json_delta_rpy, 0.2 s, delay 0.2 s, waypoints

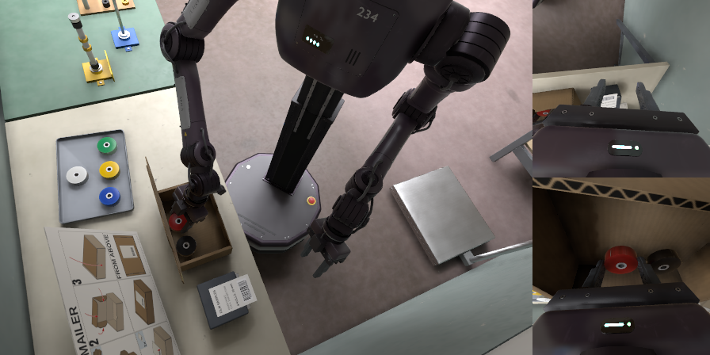R 465 -194 806, 38 -21 -90, 47 88 -1, 58. L 422 203 950, 47 0 -88, 59 74 31, 56. Base. Camera 688 58 1819, -44 -8 -90, -46 88 15

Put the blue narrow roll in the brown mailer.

{"right": {"position": {"x": 0.0, "y": 0.0, "z": 2.0}, "rotation": {"roll": 0.6, "pitch": 0.2, "yaw": 0.1}, "grip": 0.63}, "left": {"position": {"x": -0.3, "y": -0.5, "z": 0.2}, "rotation": {"roll": 0.4, "pitch": -0.3, "yaw": -0.6}}, "base": {"forward": -0.2, "left": 0.1, "turn_left": 0.0}}
